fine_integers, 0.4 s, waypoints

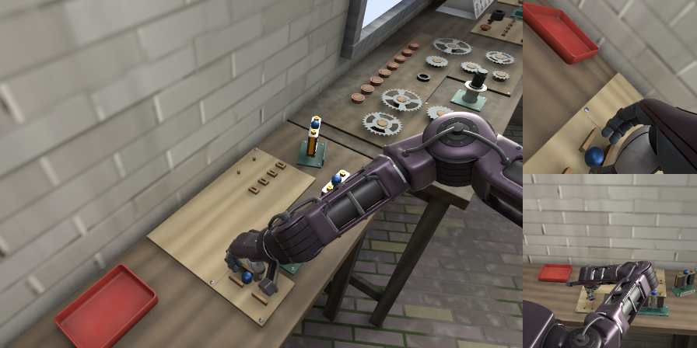R 558 29 903, 0 0 -100, 97 25 0, 33, tips 12 16 104, 20 62 105, 5 62 105, -8 33 55, -18 33 50. Base. Camera 263 254 1536, 53 -47 -70, -66 -75 1
55811,2864,90346,19207,24849,-74,3334,1232,1594,10434,2029,6179,10502,550,6197,10518,-805,3332,5520,-1803,3276,5004,0,0,0

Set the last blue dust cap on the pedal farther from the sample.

55866,2881,88221,19201,24848,41,3342,1230,1603,10435,2055,6211,10542,489,6231,10515,-805,3334,5524,-1790,3276,5016,4,5,0
